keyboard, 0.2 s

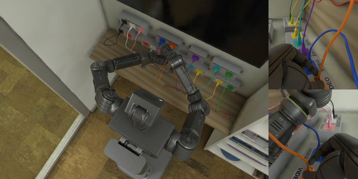R 115 1360 742, 37 71 60, -85 -1 52, 5, tips 13 26 104, 14 51 105, 5 36 58, -9 34 52, -18 33 47. L 103 1508 751, 37 71 60, -85 0 53, 4, tips 14 -26 104, 14 -50 105, 6 -37 59, -8 -34 51, -18 -34 46. Base. Camera 2504, -7 94 34, 100 7 0

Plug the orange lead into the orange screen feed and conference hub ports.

R> r6 s5 i1 e1 l1 z13 thumb -1 0 -1 index -1 1 -1 ring 0 -1 2 L> a3 r5 s3 i1 l1 z15 thumb -1 2 0 index -1 -3 0 middle 0 1 1
